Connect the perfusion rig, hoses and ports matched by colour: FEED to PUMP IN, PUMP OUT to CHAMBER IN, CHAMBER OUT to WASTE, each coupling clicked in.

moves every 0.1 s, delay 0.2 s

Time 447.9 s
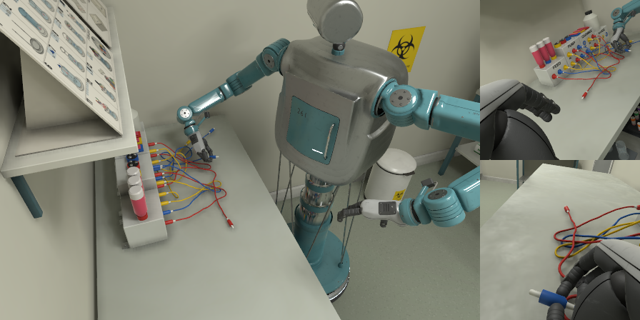C539 R471735538553585498496500400002t518534606i519557607m507545563e501676597 L586681407491593537598515487096t515512623i521394624m504394625e673616413

R481486494499540501500t501510495
R481486494499541501500t501512494i502488494
R480486494499541501500t502514492i503487492
R481487493499541501500t502516491i503485490
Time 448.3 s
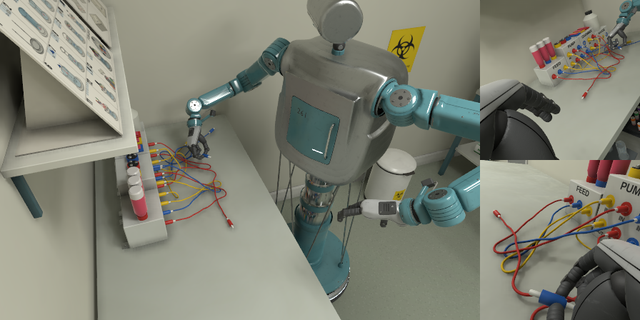C539 R463730535543585470445498417002t518534606i519557608m507545563e512675605 L586681407491593537598515487096t515512623i521394624m504394625e673616413

R481486492499541501500t502518490i503484489e531513496
R481486492499541502500t502519488i504482487e535528478
R480487492499541502500e536541457
R478488492500542502500
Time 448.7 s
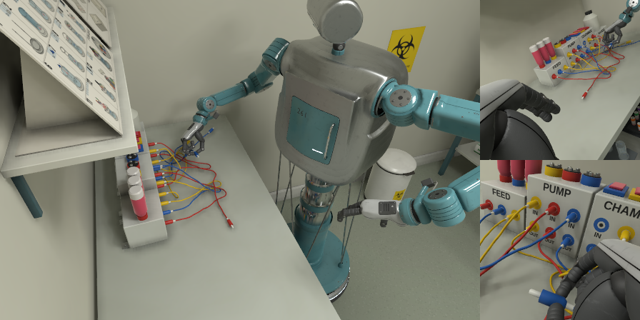C539 R452723530514585449405496468001t518534606i519557608m507545563e528681604 L586681407491593537598515487096t515512623i521394624m504394625e673616413

R478490491501542501500e522540431
R478491491501542500500e506528438
R478491490501542500500e490518449
R478491490501542501500e476511456
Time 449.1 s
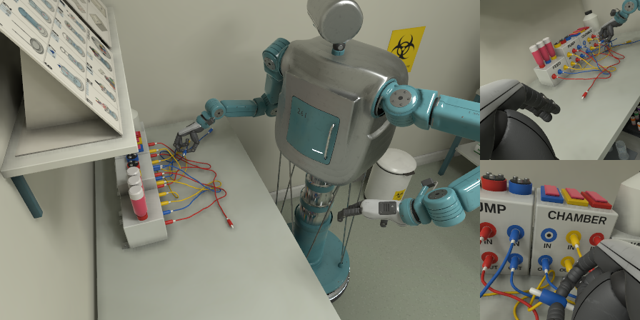C539 R442719527481585451404495527001t518534606i519557608m507545563e537697579 L586681407491593537598515487096t515512623i521394624m504394625e673616413

R478491490502542501500e464506460
R478494490502541501500e454500462
R477498490502540501500e449494463
R477506491502534501500e455491463
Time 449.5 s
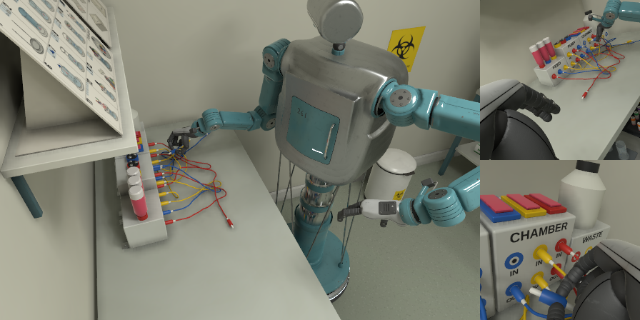C539 R434715524459585467430494571001t518535606i519557608m507545563e529700566 L586681407491593536598515487096t515512623i521394624m504394625e673616413

R479511493502527500500e463489468
R484512495501516500500e476491479
R489509497500507500500
R495505498t502517490i503483489
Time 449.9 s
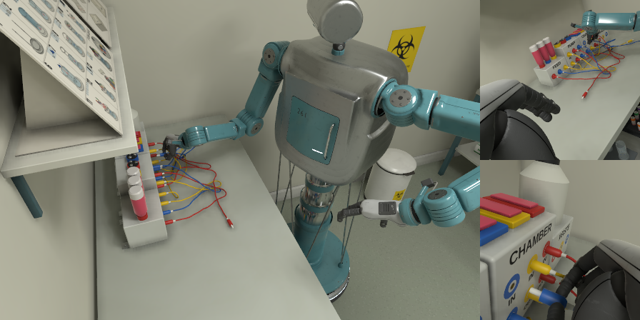C539 R424718521448585491469491595001t518535606i519557608m507545563e511696551 L586681407491593537598515487096t515512623i521394624m504394625e673616413

Rt502513493i503486492m500501499
R500500500500500500500t502509495i502490494
Rt502508496i502491495
Rt501508496
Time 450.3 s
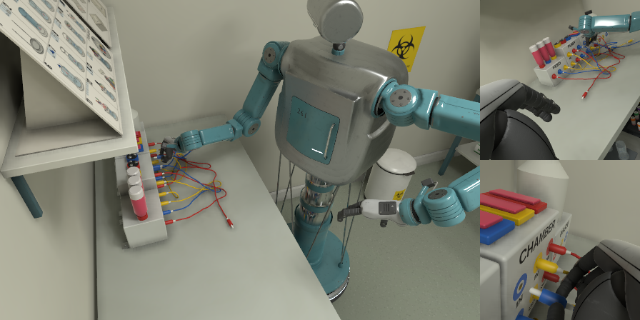C539 R422720521448585492472491595002t518534606i518557608m507545562e508695548 L586681407491593537598515487096t515512623i521394624m504394625e673616413

hold
hold
R497499499501501496500
R495498498503502492500
